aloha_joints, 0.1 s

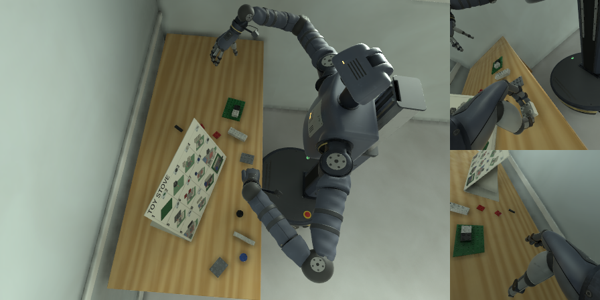R joints 62 69 -43 101 93 -76 -14, 527 -335 202, 0 0 -100, 75 66 0, 96, tips 15 -12 123, 21 106 124, 4 106 125, -13 107 122, -28 104 102. L joints 73 83 -90 131 106 -53 -53, 324 229 56, 0 1 -100, 0 100 1, 26, tips 15 -25 124, 23 -66 125, 6 -65 125, -10 -41 58, -21 -40 53. Torso joints 553. Base. Camera 429 631 1186, 3 -43 -90, -99 -14 4
[1.274, 1.446, -1.567, 2.289, 1.856, -0.933, -0.923, 0.27, 0.015, -0.025, 0.124, 0.023, -0.066, 0.125, 0.006, -0.065, 0.125, -0.010, -0.041, 0.058, -0.021, -0.040, 0.053, 1.083, 1.206, -0.756, 1.761, 1.628, -1.320, -0.251, 1.00, 0.015, -0.012, 0.123, 0.021, 0.106, 0.124, 0.004, 0.106, 0.125, -0.013, 0.107, 0.122, -0.028, 0.104, 0.102, 0.553, 0.000, 0.000, 0.000]

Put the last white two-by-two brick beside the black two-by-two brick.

[1.368, 1.319, -1.651, 2.361, 1.621, -0.818, -0.478, 0.11, 0.018, -0.053, 0.115, 0.022, -0.052, 0.121, 0.005, -0.051, 0.119, -0.011, -0.042, 0.056, -0.021, -0.040, 0.052, 1.083, 1.206, -0.756, 1.761, 1.629, -1.320, -0.251, 1.00, 0.015, -0.012, 0.123, 0.021, 0.106, 0.124, 0.004, 0.106, 0.125, -0.013, 0.107, 0.122, -0.028, 0.104, 0.102, 0.553, 0.000, 0.000, 0.000]
